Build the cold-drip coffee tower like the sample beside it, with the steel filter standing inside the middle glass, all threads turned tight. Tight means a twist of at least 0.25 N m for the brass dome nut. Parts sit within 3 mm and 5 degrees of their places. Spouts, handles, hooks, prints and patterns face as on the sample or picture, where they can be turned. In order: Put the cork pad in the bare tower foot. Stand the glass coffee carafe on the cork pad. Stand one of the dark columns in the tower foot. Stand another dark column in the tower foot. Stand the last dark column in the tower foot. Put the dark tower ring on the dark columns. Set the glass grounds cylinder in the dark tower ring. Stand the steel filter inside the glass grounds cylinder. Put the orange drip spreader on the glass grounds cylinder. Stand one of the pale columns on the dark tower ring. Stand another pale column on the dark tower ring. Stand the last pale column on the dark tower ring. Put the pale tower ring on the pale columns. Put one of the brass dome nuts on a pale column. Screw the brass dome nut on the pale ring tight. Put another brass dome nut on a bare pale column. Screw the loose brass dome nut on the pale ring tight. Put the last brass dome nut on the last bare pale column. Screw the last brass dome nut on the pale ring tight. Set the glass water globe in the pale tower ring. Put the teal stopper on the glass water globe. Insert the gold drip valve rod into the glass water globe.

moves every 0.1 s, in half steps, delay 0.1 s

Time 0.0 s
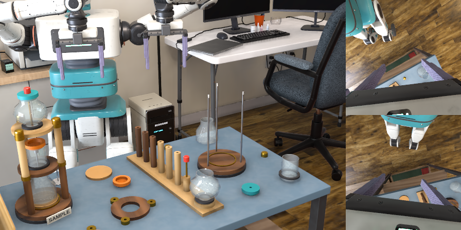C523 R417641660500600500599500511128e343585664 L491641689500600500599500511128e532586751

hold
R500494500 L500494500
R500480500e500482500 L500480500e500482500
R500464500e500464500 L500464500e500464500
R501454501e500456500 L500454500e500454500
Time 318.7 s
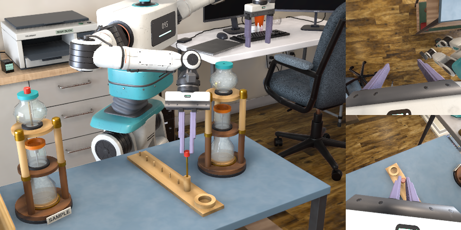C523 R508664559496587450400500508016e438595575 L589639756500600501415500447100e549593815

R507402510500492500500
R513398519499488501500
R520398526499482501500e510462507
R527400533500476500500e511460509
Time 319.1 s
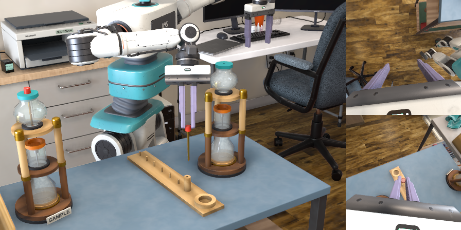C523 R509644561499587450400500502016e437591576 L588639756500600501415500447100e549593815

R529402538500472500500e513460510
R531406543500468500500e517460511
R534408546500466500500e518458513
R538410547500466500500
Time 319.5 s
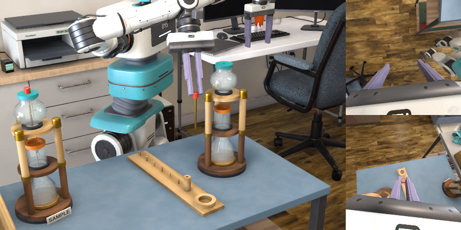C523 R516622569510587451402500481016e440582578 L588639756500600501415500447100e549593815

R538412550500466500500
R538416553500464500500e517452523
R538418553500462500500e512448527
R536422551500462500500e517456526
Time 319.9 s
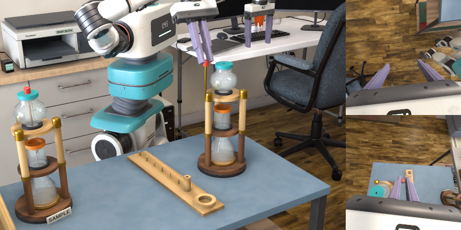C523 R524602581522587455411500455016e445572582 L589639756500600501415500447100e549593815

R538426553499464499500e522464523
R538432553499464499500e524468521
R536436551500464500500e524470521
R532448547501468499500e522476520
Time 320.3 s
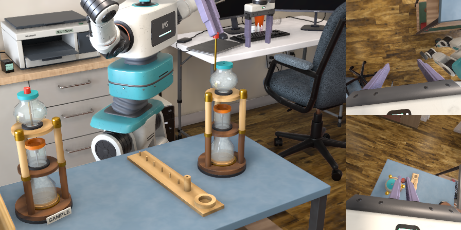C523 R532586592534587463427499432016e450563588 L589639756500600501415500447100e549593815

R528464540501472499500
R518492524500482500500
R508518511500492500500
R503532503
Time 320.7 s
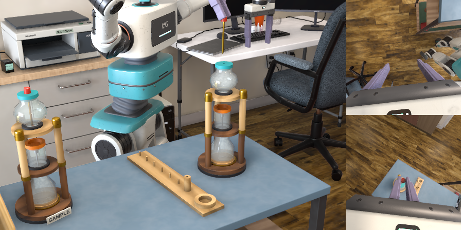C523 R538578601540587471442500418016e454559591 L588639756500600501415500447100e549593815

R500532500
R500520500
hold
hold
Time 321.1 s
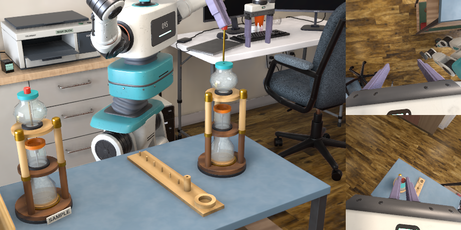C523 R538584601541587472443500418016e453562589 L588639756500600501415500447100e549593815

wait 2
R501500499
R504502499
R503506500
R501510501
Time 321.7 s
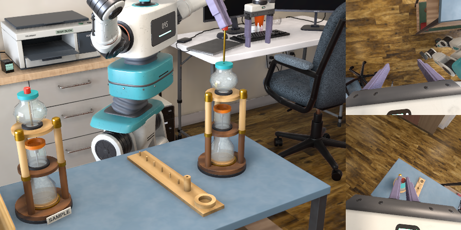C523 R539584601541587472443500418016e453562589 L588639756500600501415500447100e549593815

R500512500
R500510500
R500506500
hold
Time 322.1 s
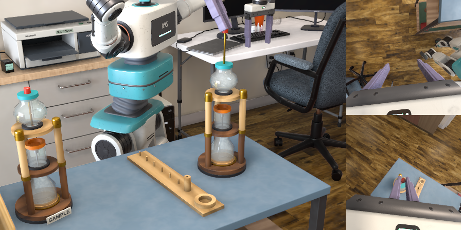C523 R539586601541587471443500418016e453563588 L588639756500600501415500447100e549593815

hold
R500516500
R499532501499500499500
R497554500500500497500
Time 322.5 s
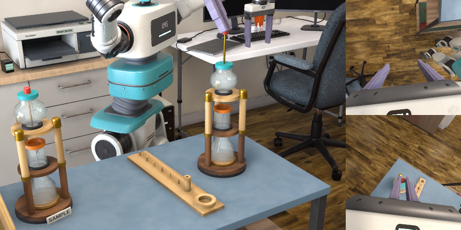C523 R539588602541586471443500418016e453563588 L588639756500600501415500447100e549593815

R499570499
R500578500e486528483
R500574500e489524486
R500558500e492520489
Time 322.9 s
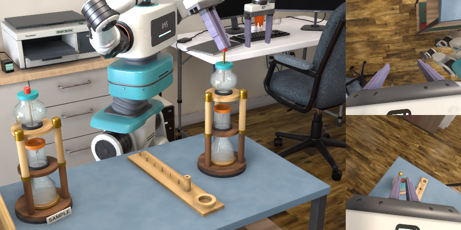C523 R538602602543586471443500418016e450569584 L588639756500600501415500447100e549593815

R500542500
R501532499
R501526499
R503520497501500501500
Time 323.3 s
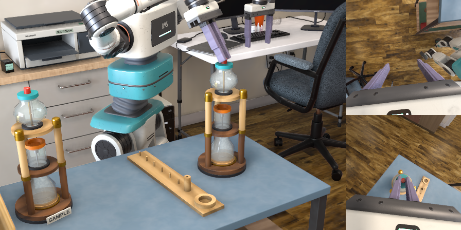C523 R538610602542586471443500418016e449572582 L588639756500600501415500447100e549593815

R503522497501500504500
hold
hold
R501512499501500501500
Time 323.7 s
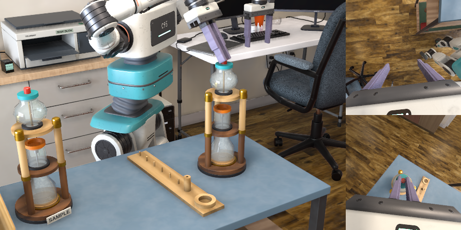C523 R538610602543586471443500418016e449573582 L588639756500600501415500447100e549593815

R500504500500500500511
R500502500
hold
hold
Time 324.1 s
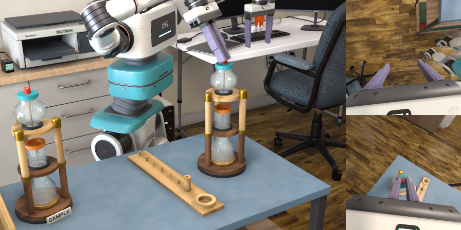C523 R538610602543585470443500418027e449573582 L588639756500600501415500447100e549593815

R500496500
R494486503
R486472508
R472454520
